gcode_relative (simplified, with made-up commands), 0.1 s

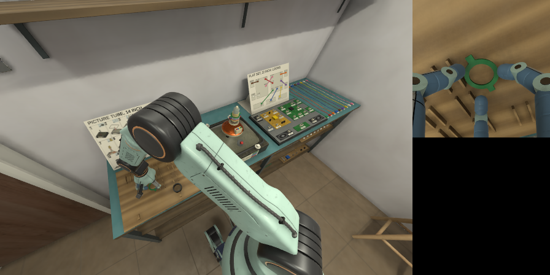R 407 302 35, 0 0 -100, 81 59 0, 46, tips 0 -31 147, 27 15 147, -27 15 146. Base. Camera 42 175 739, 56 -29 -77, -46 -89 0

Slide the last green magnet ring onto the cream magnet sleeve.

G91 G1 X-0.5 Y-0.4 Z-3.7 A0.0 B0.1 C-0.2 S46.1
